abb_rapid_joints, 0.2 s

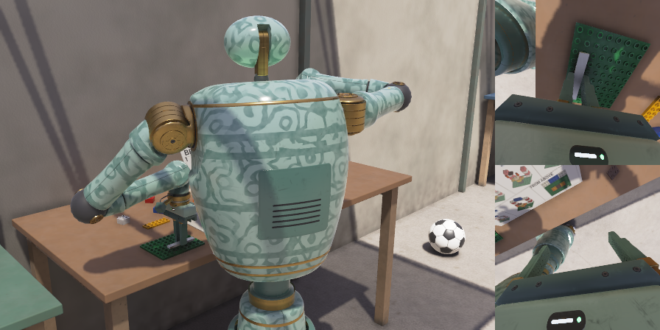R joints 100 65 -84 118 136 -119 83, 419 -296 273, -1 1 -100, 19 -98 -1, 110. L joints 32 44 -60 129 85 -122 46, 302 182 34, 0 1 -100, 91 42 0, 15. Torso joints 317. Base. Camera -1140 453 692, 91 -31 -28, -33 -95 -1
T_ROB_R: MoveAbsJ [100.1,64.8,-83.9,118.4,135.6,-119.0,83.1], vmax, fine, tool0;
T_ROB_R: g_MoveTo 110.0;
T_ROB_L: MoveAbsJ [32.2,44.4,-60.5,129.4,85.1,-122.5,46.2], vmax, fine, tool0;
T_ROB_L: g_MoveTo 14.8;
Set_torso [317.2];
Set_base [0.0,0.0,0.0];

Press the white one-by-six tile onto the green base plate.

T_ROB_L: MoveAbsJ [32.0,44.3,-60.4,129.1,84.7,-122.1,45.7], vmax, fine, tool0;
T_ROB_L: g_MoveTo 7.8;
Set_base [-0.1,0.2,0.0];
